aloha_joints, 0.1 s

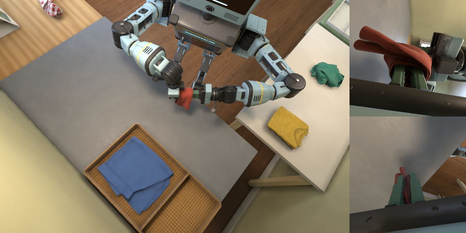R joints 133 17 -83 87 -74 89 -36, 518 -3 141, -6 22 -97, -95 -31 -1, 11. L joints 134 54 -105 122 -36 6 -150, 505 41 170, 29 -93 -22, -4 -24 97, 12. Torso joints 297. Base. Camera 981 25 1041, -37 0 -93, -34 93 14
[2.335, 0.939, -1.827, 2.131, -0.631, 0.108, -2.612, 0.11, 2.320, 0.305, -1.446, 1.519, -1.296, 1.561, -0.635, 0.10, 0.297, 0.000, 0.000, 0.000]

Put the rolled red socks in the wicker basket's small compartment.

[2.320, 0.964, -1.807, 2.138, -0.617, 0.126, -2.602, 0.11, 2.320, 0.306, -1.447, 1.518, -1.298, 1.561, -0.636, 0.06, 0.297, 0.000, 0.000, 0.000]
